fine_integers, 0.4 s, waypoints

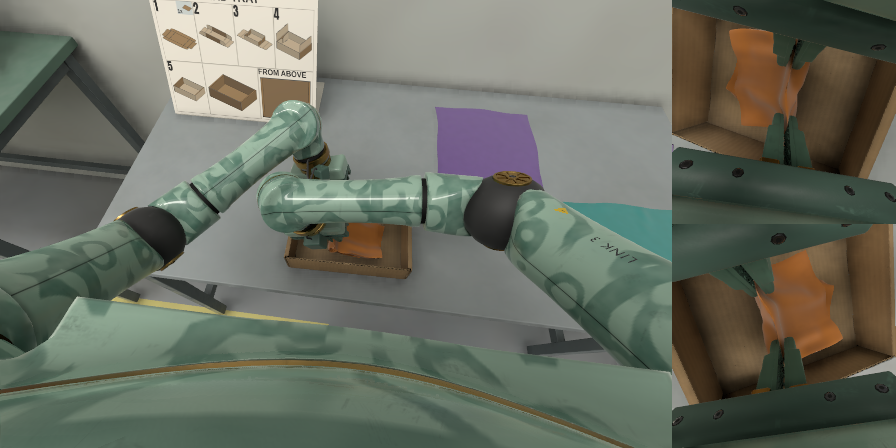R 367 40 841, 19 -33 -92, 1 -94 34, 4. L 440 50 842, -19 -33 -92, 0 94 -34, 4. Base. Head 7 63. Camera 114 8 1399, 45 5 -89, 12 -99 0
36657,4004,84147,27819,676,2685,387,44045,4957,84173,-491,-29105,5081,361,0,0,0,1201,10994

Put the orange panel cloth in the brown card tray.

36560,5553,82318,27612,777,2686,649,44086,6528,82310,-523,-29051,5460,211,2,53,1,1136,10987
